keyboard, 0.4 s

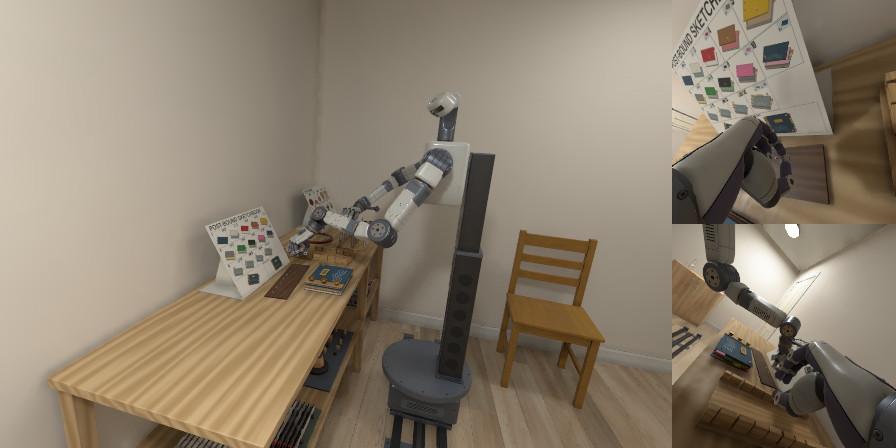R 88 430 1678, -31 76 -57, -36 -65 -67, 14, tips 15 32 124, 24 62 125, 7 61 125, -10 40 66, -21 39 59. L -149 530 1436, 0 100 0, 96 1 29, 3, tips 18 -33 106, 18 -58 108, 6 -44 65, -10 -41 58, -22 -41 53. Base. Camera 590, 1 25 97, 100 -5 0

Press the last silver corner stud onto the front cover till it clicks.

R> x1 L> d92 r8 s26 x3 middle 0 -1 -1 ring 0 0 -1 little 0 -1 -1
